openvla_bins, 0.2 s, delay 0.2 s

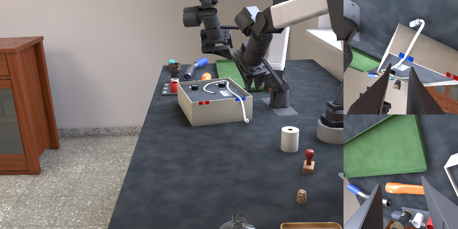R 223 -238 1518, 27 61 75, -12 79 -60, 60. L 244 -81 1211, -6 49 87, -92 30 -24, 28. Camera 478, -5 -94 -34

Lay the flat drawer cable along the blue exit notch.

128 128 128 128 128 128 203 126 126 137 129 149 162 95
